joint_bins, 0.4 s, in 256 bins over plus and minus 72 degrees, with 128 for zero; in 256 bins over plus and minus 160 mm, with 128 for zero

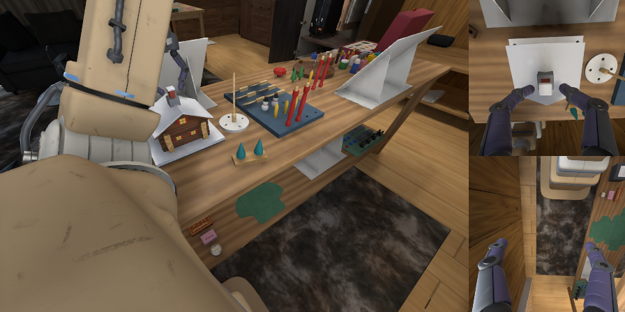R joints 144 19 -108 99 -83 45 76, 366 -177 211, 0 0 -100, 0 100 0, 126, tips 0 -74 146, 0 74 147. L joints 148 16 91 90 68 51 -28, 235 612 197, -1 0 -100, 100 -3 -1, 41, tips 0 29 146, 0 -29 146. Torso joints 347. Base. Head 55 45. Camera 86 69 443, 40 58 -71, 82 -57 0

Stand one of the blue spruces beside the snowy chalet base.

128 128 128 128 128 128 128 255 128 128 128 128 128 128 139 113 141 125 134 143 153 83 128 128 128 128 128 128 128 128 128 128 128 128
